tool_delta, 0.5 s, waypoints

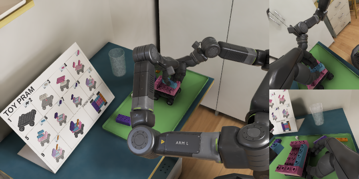R 81 993 1002, -41 64 -65, -79 10 60, 43, tips 15 18 125, 24 76 125, 6 76 125, -10 40 66, -21 39 59. L 72 904 916, 2 100 0, -74 1 -67, 10, tips 16 -34 124, 23 -60 125, 6 -58 125, -10 -43 56, -22 -42 51. Base. Camera 1034, -6 71 70, 100 8 0

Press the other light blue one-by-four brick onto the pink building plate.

R495500503500499500502t491499499i500500501m500500500r500500500l500500500 L477503522501499475490t501479492i499510496m499511495r500501500l500500500 B500500500
